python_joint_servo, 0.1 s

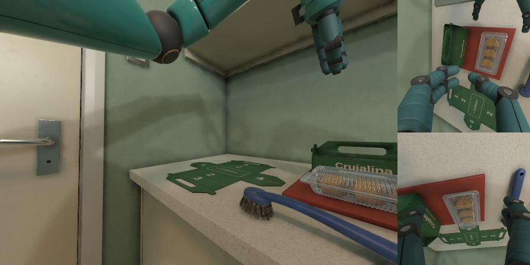R joints 95 77 -53 111 -77 81 83, 492 -175 110, 16 32 -93, -91 42 -1, 126, tips 0 -75 146, 12 74 147, -12 74 147. L joints 123 37 -53 84 -97 97 -118, 543 -46 268, 42 -24 -87, -87 16 -47, 13, tips 0 16 145, 12 -15 146, -12 -15 146. Torso joints 427. Base. Head 32 -1. Camera 179 47 126, 85 52 2, 52 -85 0
right.servo_j([1.662, 1.347, -0.928, 1.936, -1.337, 1.412, 1.449])
right.gripper.move(0.126)
right.move_thumb(0.000, -0.075, 0.146)
right.move_index(0.012, 0.074, 0.147)
right.move_middle(-0.012, 0.074, 0.147)
left.servo_j([2.152, 0.653, -0.921, 1.475, -1.695, 1.691, -2.066])
left.gripper.move(0.013)
left.move_thumb(0.000, 0.016, 0.145)
left.move_index(0.012, -0.015, 0.146)
left.move_middle(-0.012, -0.015, 0.146)
torso.move(0.427)
base.move(0.000, 0.000, 0.000)
head.move(0.551, -0.024)

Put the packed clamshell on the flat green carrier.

right.servo_j([1.661, 1.352, -0.926, 1.943, -1.336, 1.409, 1.452])
left.servo_j([2.154, 0.653, -0.921, 1.478, -1.695, 1.694, -2.061])
left.gripper.move(0.014)
left.move_middle(-0.012, -0.014, 0.146)
base.move(0.008, 0.002, 0.071)
